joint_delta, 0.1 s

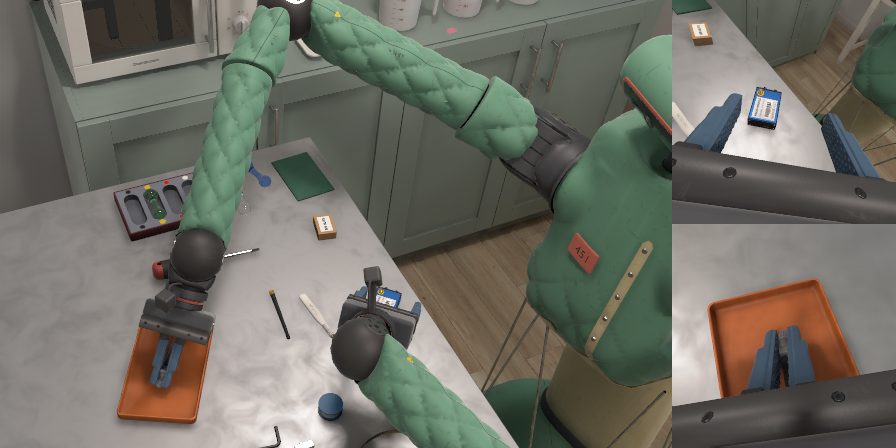R joints -54 129 42 107 89 -20 7, 874 -275 26, 60 43 -68, 70 -70 18, 9. L joints 93 27 -88 111 -31 65 -73, 519 -144 120, -70 -51 -49, -59 81 0, 80. Torso joints 531. Camera 1140 473 1164, -44 -55 -71, -81 58 6

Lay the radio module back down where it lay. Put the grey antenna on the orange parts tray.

R498500499500498503500491 L500500500501500500500500
